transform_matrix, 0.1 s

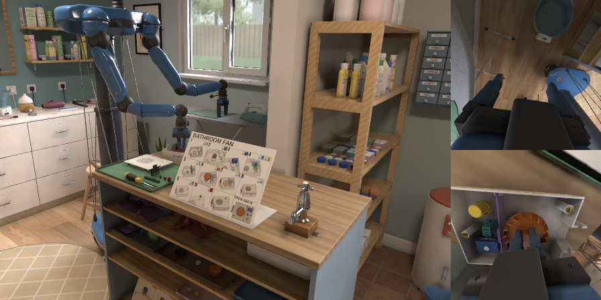R 492 -47 47, 0 0 -100, -91 -41 0, 17. L 391 624 121, 0 0 -100, 0 -100 0, 94. Base. Camera 1594 -1594 639, -45 84 -30, 88 47 2
right matrix: 0.413 -0.911 0.001 0.492 -0.911 -0.413 -0.001 -0.047 0.001 -0.001 -1.000 0.047; gripper: 0.017
left matrix: 1.000 0.001 0.001 0.391 0.001 -1.000 0.000 0.624 0.001 0.000 -1.000 0.121; gripper: 0.094
base: 0.000 0.000 0.000

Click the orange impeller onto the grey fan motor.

right matrix: 0.411 -0.912 0.001 0.491 -0.912 -0.411 -0.001 -0.047 0.001 -0.001 -1.000 0.034; gripper: 0.000
left matrix: 1.000 0.001 0.000 0.392 0.001 -1.000 0.000 0.624 0.000 0.000 -1.000 0.121
